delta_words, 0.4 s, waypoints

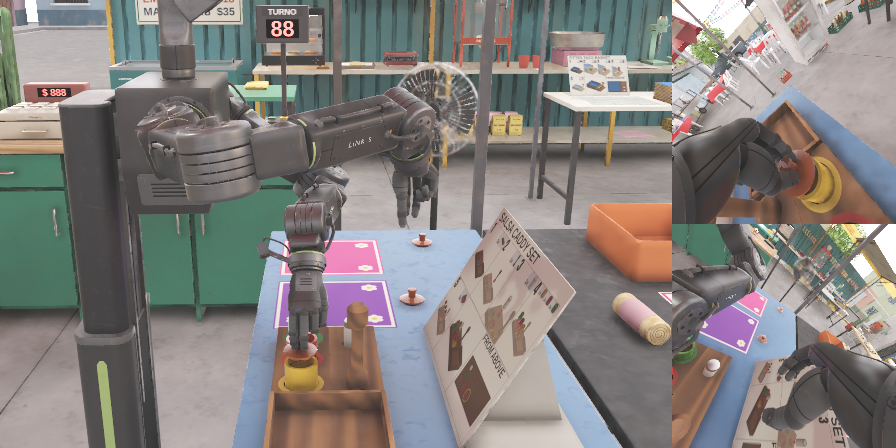R 115 350 1139, 0 100 0, 31 0 95, 44, tips 13 11 104, 20 67 105, 5 68 105, -8 34 56, -17 33 50. L -61 558 1099, 0 100 0, -3 0 100, 9, tips 13 -26 104, 20 -47 106, 5 -49 105, -8 -35 49, -18 -35 44. Base. Camera 670, 0 31 95, 100 0 0

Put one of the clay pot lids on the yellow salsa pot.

R right 0 open 1t499500500m500500500r500500499l500500500 L right 1 down 1 tipaway 0 close 9t501493499i499505498m500503499r500500500l501501501
